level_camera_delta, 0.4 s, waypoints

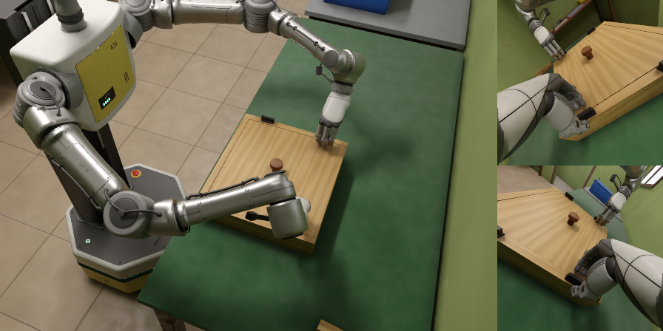R 116 971 586, -1 100 0, 37 0 93, 30, tips 15 27 134, 25 73 135, 6 74 135, -11 75 131. L 251 972 922, 0 100 1, 37 0 93, 30, tips 15 -27 134, 25 -73 136, 7 -74 135, -11 -74 132. Base. Camera 1064, 1 77 63, 100 -1 0

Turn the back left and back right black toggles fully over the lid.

R510500499500500500501t500500500i500500499m500501500r500501500 L509500494500500500501t500500500i500500500m500500500r500500500
